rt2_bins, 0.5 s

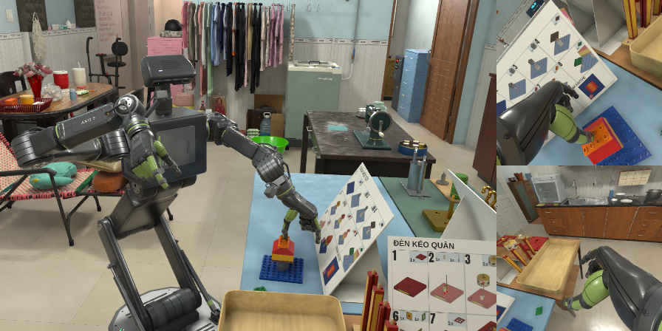R 527 -296 352, 50 41 -76, 64 -77 0, 54, tips 15 0 124, 14 94 125, 7 43 74, -10 40 66, -21 39 60. L 658 60 119, 0 0 -100, -82 -57 0, 54, tips 15 1 124, 15 -94 125, 6 -43 74, -10 -40 66, -22 -39 59. Base. Camera 1384 -833 739, -69 64 -33, 67 74 3

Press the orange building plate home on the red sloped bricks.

0 128 128 128 128 128 128 113 128 128 128 128 128 128 128 128 128 128 128 128 128 128 128 128 128 122 128 128 128 111 128 128 128 128 128 128 128 128 128 128 128 128 128 128 128 128 128 128
